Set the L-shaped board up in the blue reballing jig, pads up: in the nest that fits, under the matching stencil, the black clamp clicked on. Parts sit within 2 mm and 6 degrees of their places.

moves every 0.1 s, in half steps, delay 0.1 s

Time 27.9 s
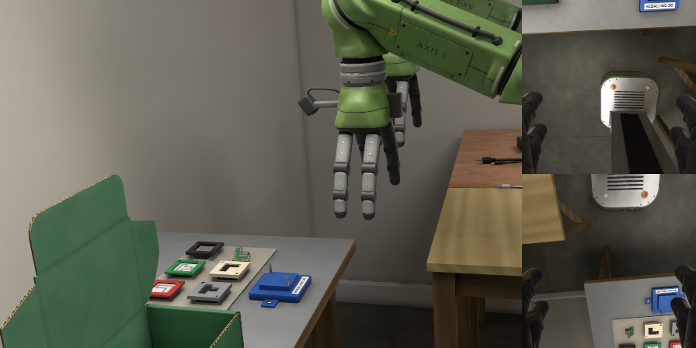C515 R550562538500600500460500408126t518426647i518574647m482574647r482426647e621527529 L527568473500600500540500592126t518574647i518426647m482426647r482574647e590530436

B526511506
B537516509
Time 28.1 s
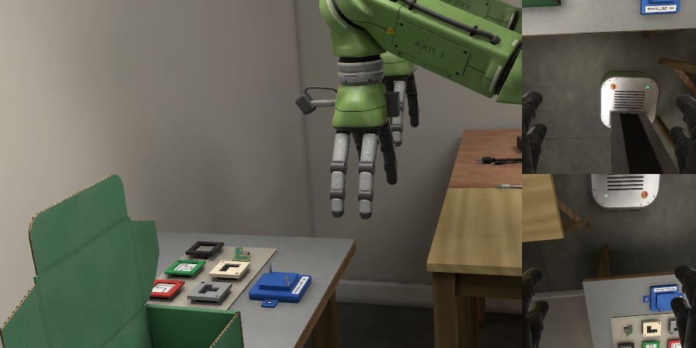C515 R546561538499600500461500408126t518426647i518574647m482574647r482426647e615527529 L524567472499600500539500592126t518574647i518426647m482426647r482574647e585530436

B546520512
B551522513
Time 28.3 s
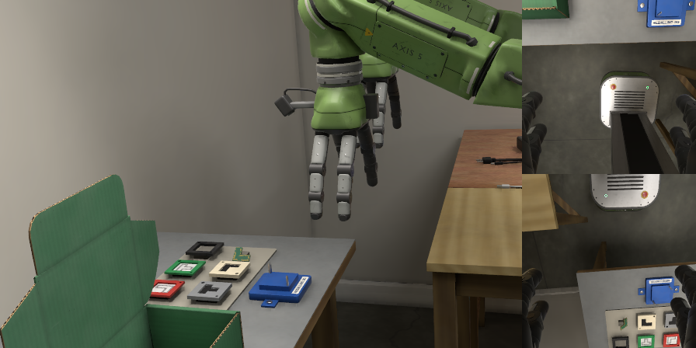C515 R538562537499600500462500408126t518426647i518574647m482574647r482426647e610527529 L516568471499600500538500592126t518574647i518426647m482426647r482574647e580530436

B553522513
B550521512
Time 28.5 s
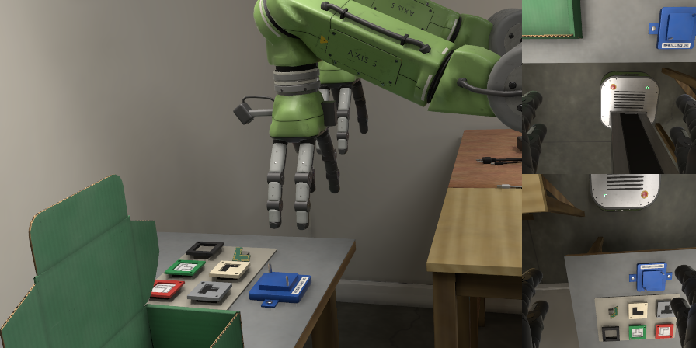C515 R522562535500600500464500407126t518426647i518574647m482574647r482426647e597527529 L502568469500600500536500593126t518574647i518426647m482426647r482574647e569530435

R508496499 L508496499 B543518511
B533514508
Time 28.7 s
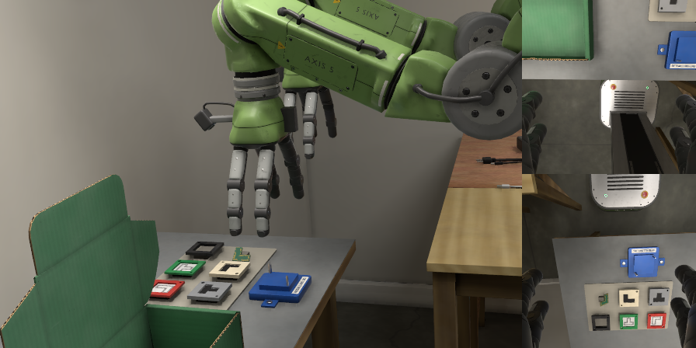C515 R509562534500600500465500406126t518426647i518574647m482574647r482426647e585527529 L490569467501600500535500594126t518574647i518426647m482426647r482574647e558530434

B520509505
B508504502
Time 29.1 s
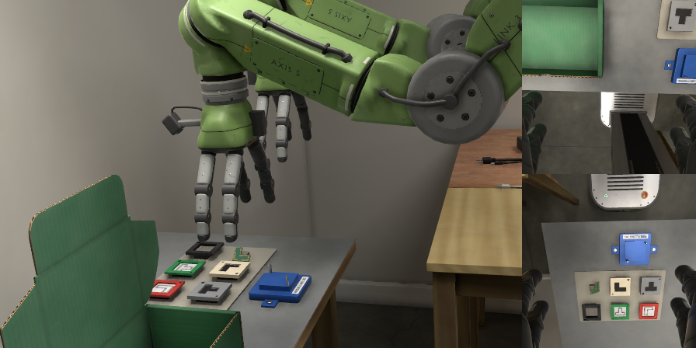C515 R501562532500600500467500406126t518426647i518574647m482574647r482426647e574527528 L483568465500600500533500594126t518574647i518426647m482426647r482574647e549530432

hold
hold
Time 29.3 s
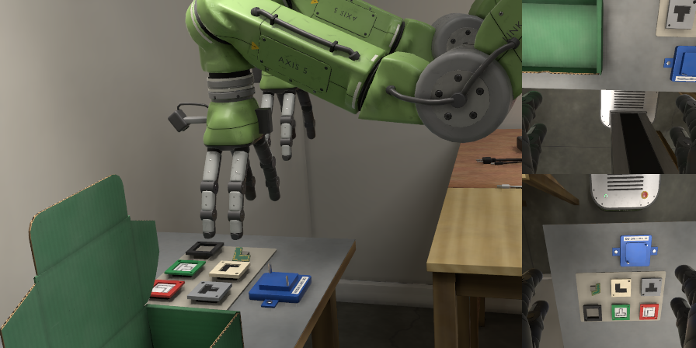C515 R503562532500600500467500406126t518426647i518574647m482574647r482426647e574527528 L484568465500600500533500594126t518574647i518426647m482426647r482574647e549530433

hold
hold
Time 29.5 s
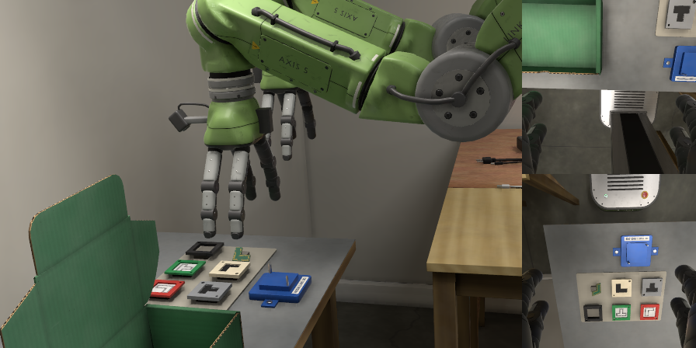C515 R502562532500600500467500406126t518426647i518574647m482574647r482426647e574527528 L484568465500600500533500594126t518574647i518426647m482426647r482574647e549530433

hold
hold
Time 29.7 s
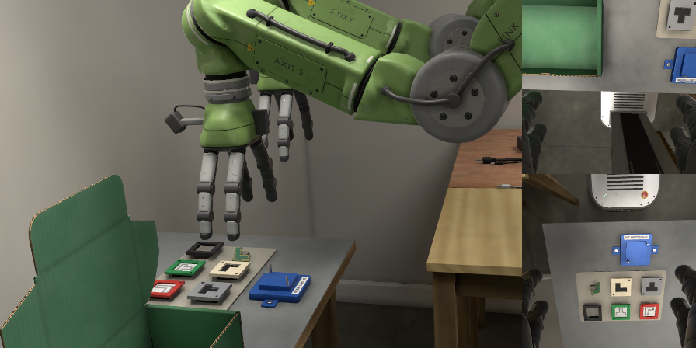C515 R501562532500600500467500406126t518426647i518574647m482574647r482426647e573527528 L483568465500600500533500594126t518574647i518426647m482426647r482574647e549530433

hold
R502502499500494500500
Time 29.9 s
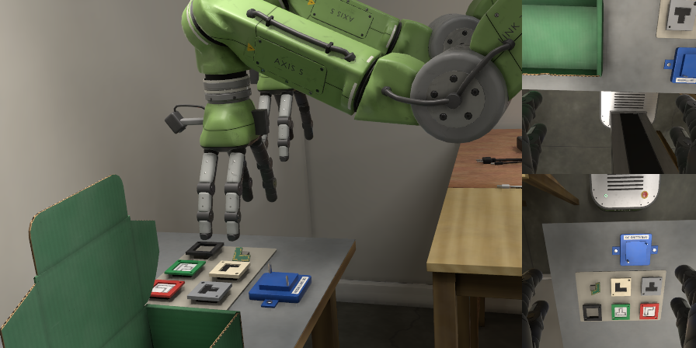C515 R502562532500600500467500406126t518426647i518574647m482574647r482426647e573527528 L483568465500600500533500594126t518574647i518426647m482426647r482574647e549530433

R490518502500466500500t500506500i500494500m500494500r500506500
R477534502500436500500t500512500i500489500m500489500r500511500 L499500498
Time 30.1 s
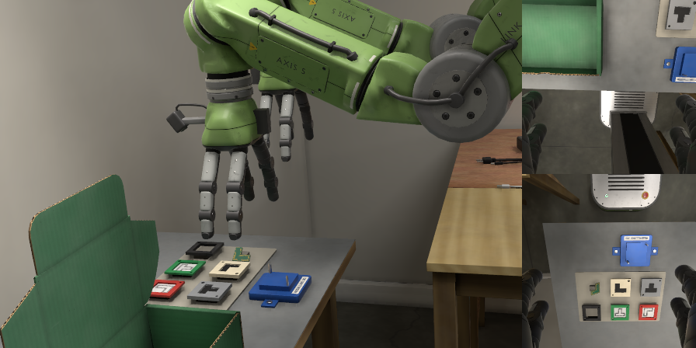C515 R502562532500600500471500404126t518426647i518573647m482573647r482427647e573527528 L484568465500600500533500594126t518574647i518426647m482426647r482574647e549530433

R469544503500414500500t500511500i500489500m500489500r500511500
R468548501500404500500t500509499i500490499m500490499r500511499 L499500496
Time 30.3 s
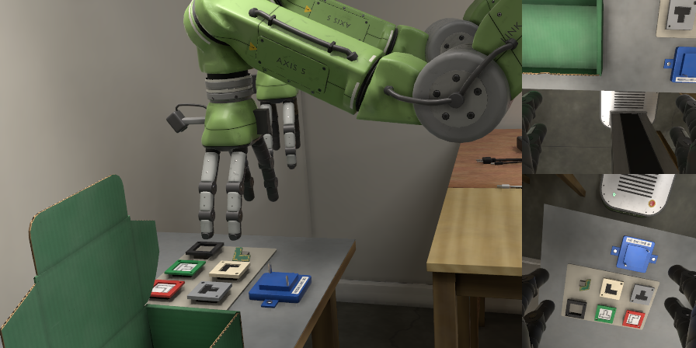C515 R499567533501600500497500400113t518435647i518565647m482565647r482435647e572529528 L483568465500600500533500594126t518574647i518426647m482426647r482574647e549530433

R468550501501400502500t500506500i500489500m500489500r500511500
R469550503499400503500t500505500i500496500m500496500r500504500 L501498496
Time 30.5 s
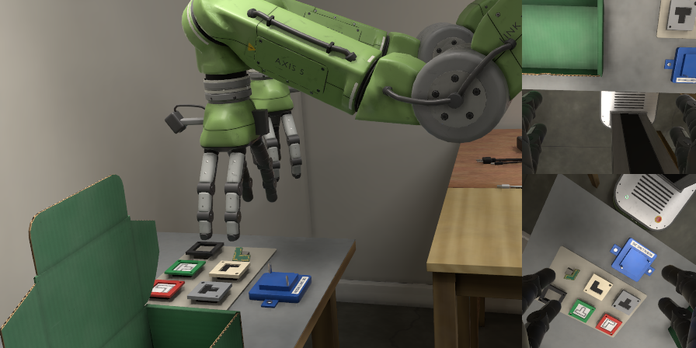C515 R495572533501600500533500405102t518441647i518559647m482559647r482442647e569530528 L483568465500600500533500594126t518574647i518426647m482426647r482574647e549530433

R469550503499400503500t500505500i500495500m500495500r500504500
R469550503501400502500t500499500i500494500m500494500r500507500 L501500496
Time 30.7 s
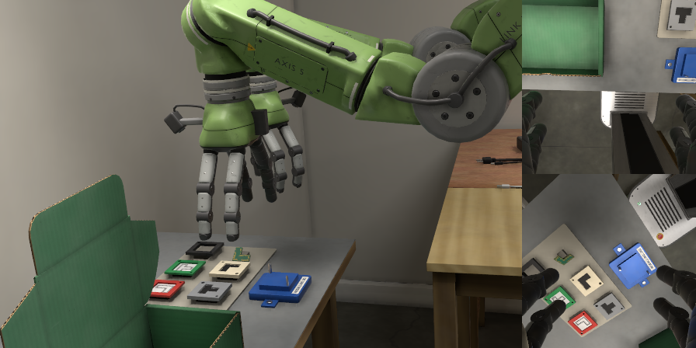C515 R491578533501600499564499423095t518444647i518555647m482555647r482445647e567532529 L483568465500600500534500594126t518574647i518426647m482426647r482574647e549530433

R467550502501400502500t500512501i500473499m500473499r500527499 L501500496
R467550502499400503500t500501500i500499500m500499500r500501500 L501500496
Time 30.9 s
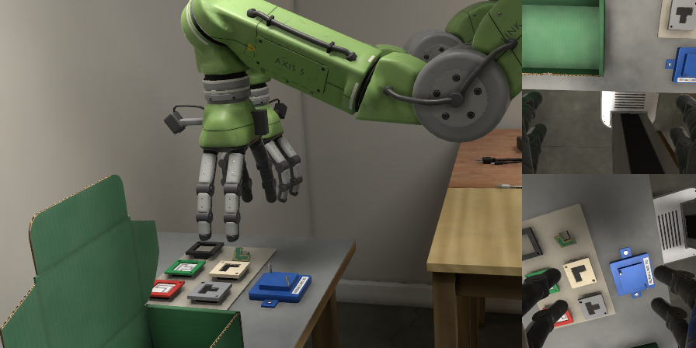C515 R488583533501600500587499452090t518444647i518550647m482550647r482450647e564532529 L483568464500600500533500594126t518574647i518426647m482426647r482574647e549530433

R468550501499400503500t500501500r500493500 L501498496
R469550503499400503500t500497499e477500502
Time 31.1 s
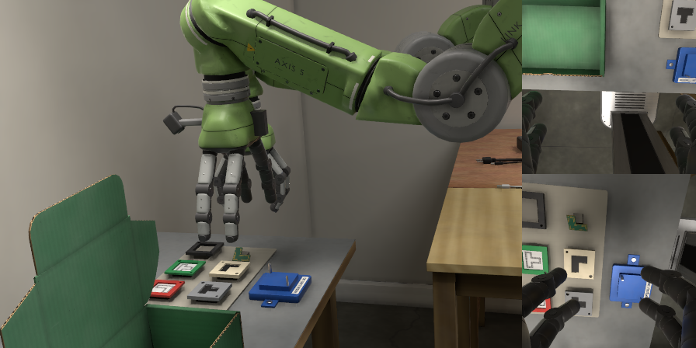C515 R483590534501600500600499495082t518448647i518546647m482546647r482454647e559533529 L482568464500600500533500594126t518574647i518426647m482426647r482574647e549530433

R469548503499400504500e473500501 L503498497
R469550503499400504500i500502500m500502500e473502501 L501500497
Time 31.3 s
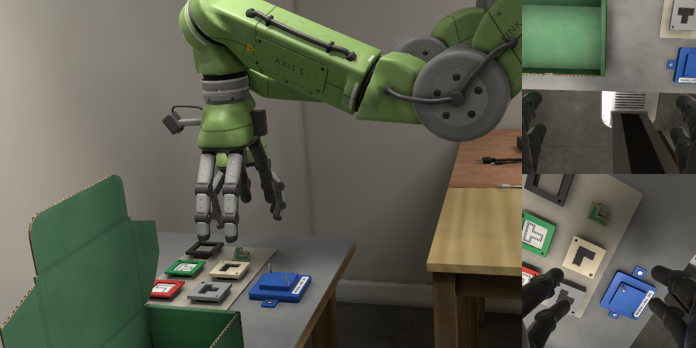C515 R481594534502600499598499522086t518448647i518550647m482550647r482449647e558533529 L482568464500600500533500594126t518574647i518426647m482426647r482574647e549530433

R468552501501400502500e468504501
R468548501501400502500e467502502 L501500497
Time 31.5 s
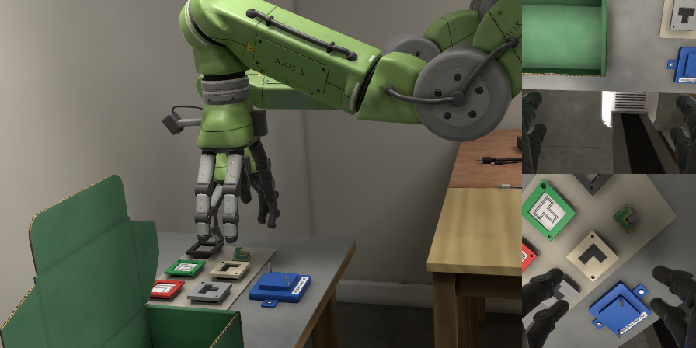C515 R477599534501600500583499555087t518448647i518551647m482551647r482448647e554533529 L482568463500600500533500594126t518574647i518426647m482426647r482574647e549530433

R471544502501408502500e469500503 Le498506501
R475538503499422503500
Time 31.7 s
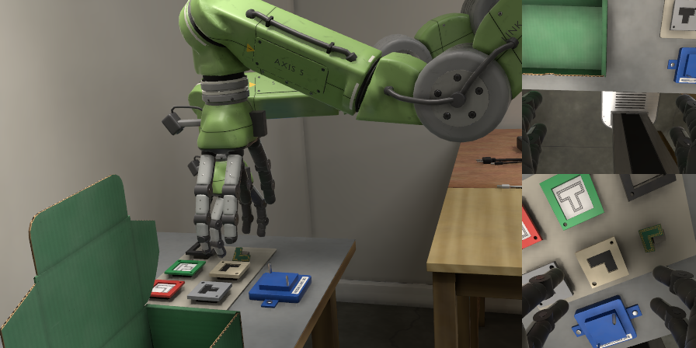C515 R474605534501600500558499581087t518448646i518552647m482552647r482448647e550533530 L482568463500600500533500594126t518574647i518426647m482426647r482574647e549530433

R485524501499452503500
hold
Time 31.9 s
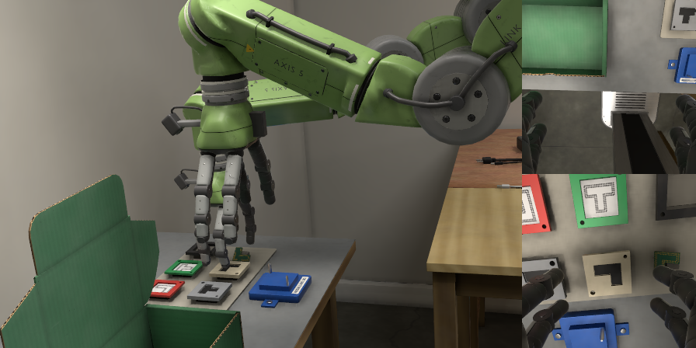C515 R471609534501600500536500593087t518448646i518552647m482552647r482448647e547533530 L482568463500600500533500594126t518574647i518426647m482426647r482574647e549531433

hold
hold
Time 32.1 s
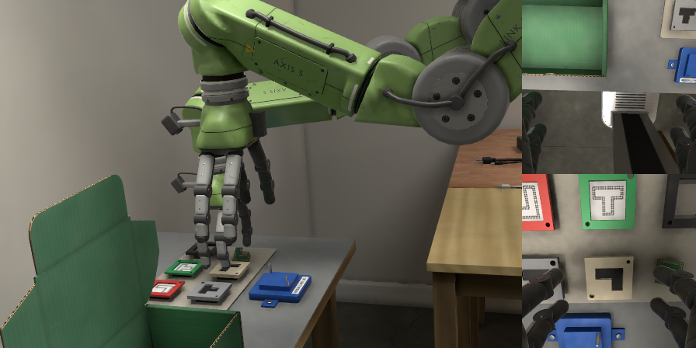C515 R471609534501600500533500594087t518448646i518552647m482552647r482448647e546533530 L482568463500600500533500594126t518574647i518426647m482426647r482574647e549530433

hold
hold
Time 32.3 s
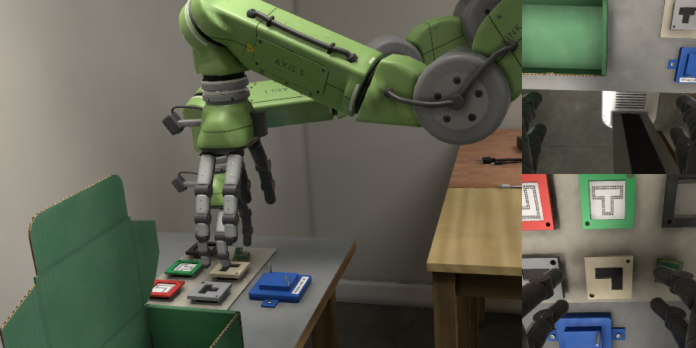C515 R471609534500600500533500594087t518448646i518552647m482552647r482448647e547533530 L482568463500600500533500594126t518574647i518426647m482426647r482574647e549530433

R502524499t500507500i500495500m500495500r500505500
R504544501t500513500i500490500m500490500r500510500
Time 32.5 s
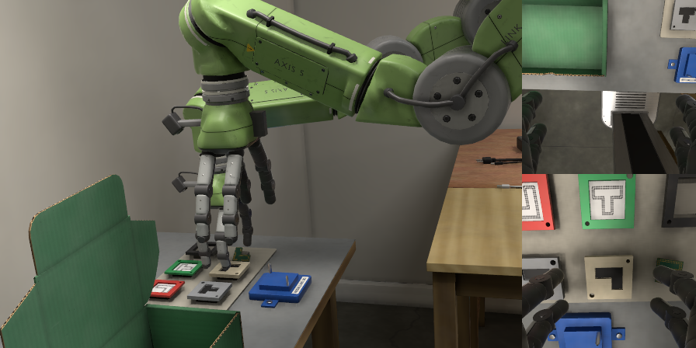C515 R471609534500600500533500594087t518448647i518551647m482551647r482448647e547533530 L482568463500600500533500594126t518574647i518426647m482426647r482574647e549530433

R504542501i500489500m500489500r500511500
R502524499501502502500t500507500i500489500m500489500r500511500
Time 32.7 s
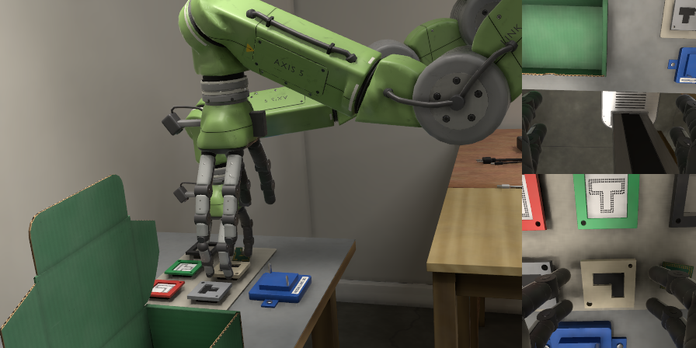C515 R471615535501600500533500594072t518457647i518545647m482545647r482455647e546535530 L482568463500600500533500594126t518574647i518426647m482426647r482574647e549530433

R502510499t500503500i500490500m500490500r500510500
Rt500504500i500495500m500495500r500505500
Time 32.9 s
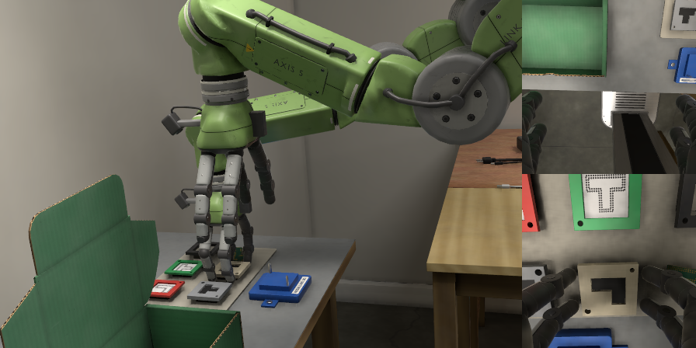C515 R471617534500600500534500594062t518461647i518539647m482539647r482461647e546536530 L482568463500600500533500594126t518574647i518426647m482426647r482574647e549530433

Rt500504500i500496500m500496500r500504500
R502496499t500505500m500499500r500500499
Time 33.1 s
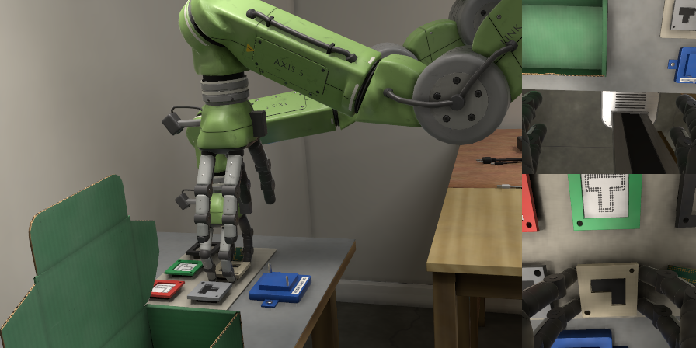C515 R471617534500600500534500594056t518463647i518536647m482536647r482464647e546536530 L482568463500600500533500594126t518574647i518426647m482426647r482574647e549530433

R502484499i500493499m500493499r500507499
R502470499500504500500t500507498i500486497m500486497r500514497
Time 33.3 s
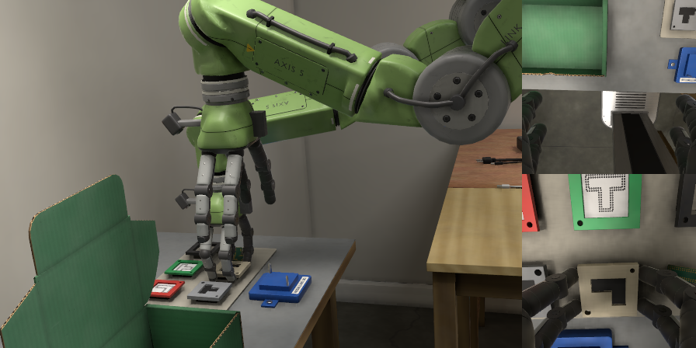C515 R471616534500600500534500594055t518464647i518535647m482536647r482464647e546536530 L482568463500600500533500594126t518574647i518426647m482426647r482574647e549530433

R504462499500530500500t500511497i500480495m500480495r500519496
R507462495500560500500i500482496m500482496
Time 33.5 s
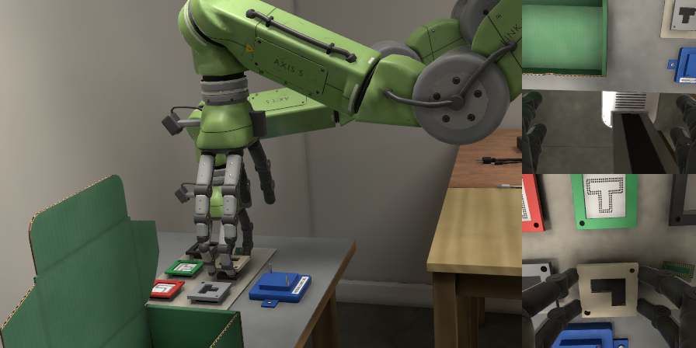C515 R471612534500600500542500591053t518465646i518534646m482534646r482465646e547535530 L482568463500600500533500594126t518574647i518426647m482426647r482574647e549530433

R514468491500584500500t500511498
R520474484500596500500
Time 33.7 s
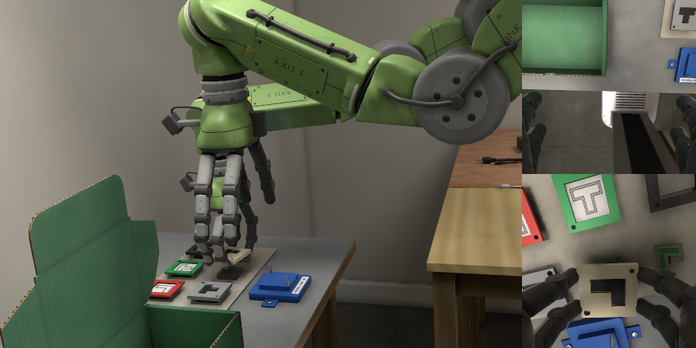C515 R472609534500600500560500580053t518465646i518534646m482534646r482465646e548535530 L482568463500600500533500594126t518574647i518426647m482426647r482574647e549530433

R525482480500602500500
R528488477500602500500
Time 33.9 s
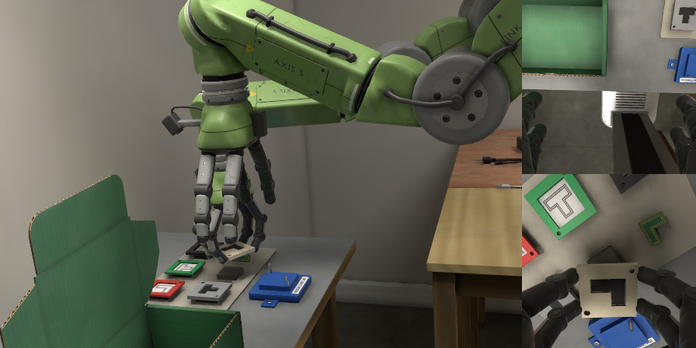C515 R475606531499600500589500545053t518465646i518534646m482534646r482465646e552537529 L482568463500600500533500594126t518574647i518426647m482426647r482574647e549530433

R530496476499602498500
R530500476499602498500
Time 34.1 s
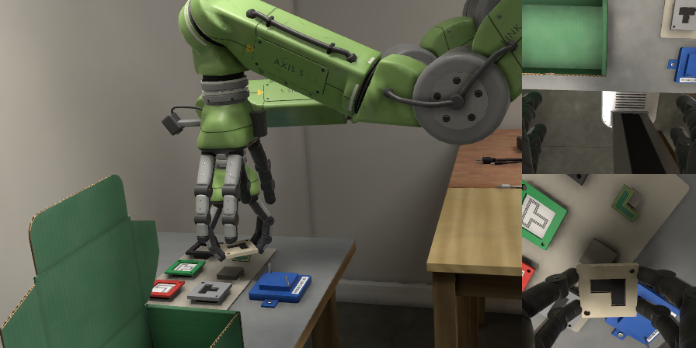C515 R477606529499600500598500519053t518465646i518534646m482534646r482465646e554537528 L482568463500600500533500594126t518574647i518426647m482426647r482574647e549530433

R530500476499602498500
R530498476500602500500e526508495
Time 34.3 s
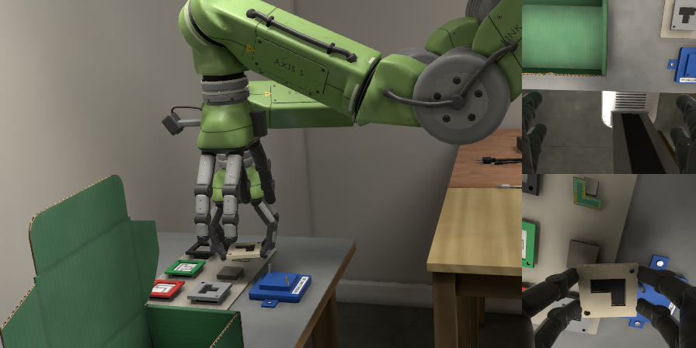C515 R480606527500600500598500482053t518465646i518534646m482534646r482465646e556539528 L482568463500600500533500594126t518574647i518426647m482426647r482574647e549530433

R530500476500602500500e526506497
R530500476500602500500
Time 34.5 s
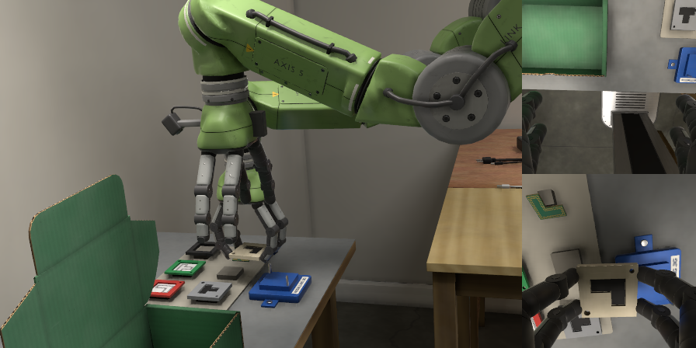C515 R483606525500600500585500447053t518465646i518534646m482534646r482465646e559540527 L482568463500600500533500594126t518574647i518426647m482426647r482574647e549530433

R530500476500602500500
R530500476498604501500
